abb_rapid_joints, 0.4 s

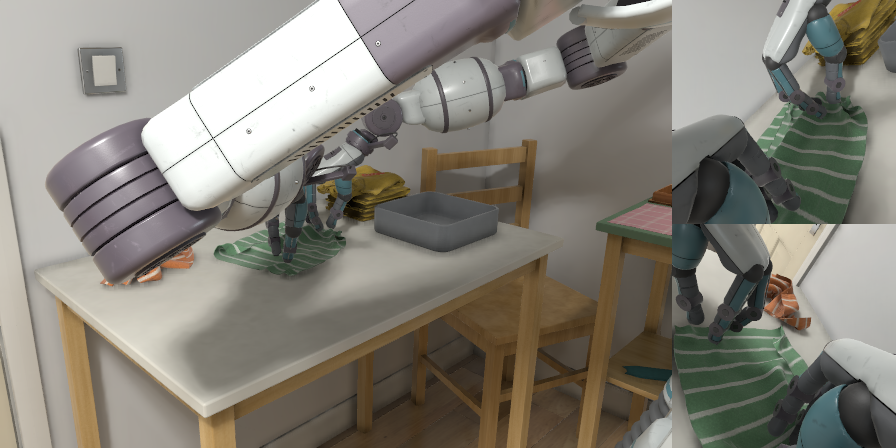R joints 73 53 -80 96 73 -37 -7, 697 -192 48, 2 3 -100, 66 75 4, 7, tips 19 45 152, 33 72 156, 5 72 155. L joints 65 36 -77 107 26 -53 45, 646 -24 44, 9 -6 -99, -83 54 -11, 15, tips 18 -40 152, 33 -75 158, 4 -75 156. Torso joints 526. Camera -117 753 439, 61 -73 -30, -77 -64 0
T_ROB_R: MoveAbsJ [72.7,53.0,-80.1,96.4,72.6,-36.7,-6.7], vmax, fine, tool0;
T_ROB_R: g_MoveTo 7.0;
T_ROB_R: Set_thumb [19.0,44.8,152.0];
T_ROB_R: Set_index [32.8,72.0,155.5];
T_ROB_R: Set_middle [5.0,72.4,155.2];
T_ROB_L: MoveAbsJ [64.7,36.3,-77.3,107.0,25.8,-53.2,45.4], vmax, fine, tool0;
T_ROB_L: g_MoveTo 14.8;
T_ROB_L: Set_thumb [18.2,-40.0,151.8];
T_ROB_L: Set_index [33.0,-74.8,158.0];
T_ROB_L: Set_middle [4.3,-75.4,155.7];
Set_torso [526.0];

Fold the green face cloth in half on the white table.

T_ROB_R: MoveAbsJ [72.5,51.6,-80.5,94.6,72.0,-37.5,-6.8], vmax, fine, tool0;
T_ROB_R: g_MoveTo 8.3;
T_ROB_R: Set_thumb [20.2,43.7,152.6];
T_ROB_R: Set_index [30.8,72.0,154.9];
T_ROB_R: Set_middle [5.0,72.0,154.3];
T_ROB_L: MoveAbsJ [66.6,35.6,-78.7,105.1,30.7,-52.4,41.1], vmax, fine, tool0;
T_ROB_L: g_MoveTo 21.9;
T_ROB_L: Set_thumb [20.3,-36.4,152.7];
T_ROB_L: Set_index [30.6,-78.4,155.7];
T_ROB_L: Set_middle [5.1,-79.5,154.8];
